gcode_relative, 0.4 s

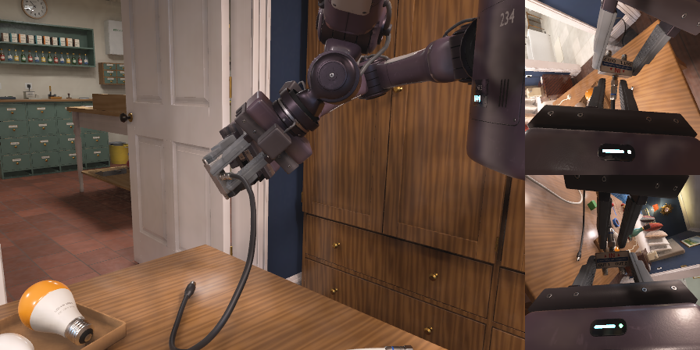R 535 -16 163, 34 90 -29, 49 9 87, 54. L 522 20 169, 74 -7 -67, -67 -26 -70, 23. Base. Camera 402 631 294, 11 -97 -20, -99 -11 1

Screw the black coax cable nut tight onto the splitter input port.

T1 G91 G1 X0.0 Y0.0 Z0.0 A0.0 B0.0 C0.0 S40.1
T2 G91 G1 X-0.6 Y-0.6 Z-3.0 A-8.2 B13.2 C2.9 S22.7
